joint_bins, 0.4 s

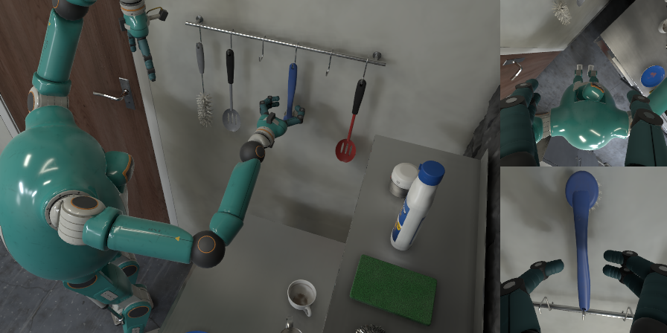R joints 72 53 -47 90 -141 16 129, 687 -86 426, 80 61 3, -60 80 -3, 53, tips 0 -36 133, 12 35 134, -12 34 134. L joints 157 44 -94 66 -33 115 -27, 301 43 614, 0 0 -100, 0 -100 0, 126, tips 0 75 145, 12 -74 147, -12 -74 147. Torso joints 487. Camera 130 -1016 1336, 28 61 -74, 91 -42 0

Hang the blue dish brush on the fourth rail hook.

115 144 139 152 125 133 134 108 128 128 128 128 128 128 128 128 128 129 128 128 128 128 128 129 255 128 128 128 128 128 128 128 128 128 127
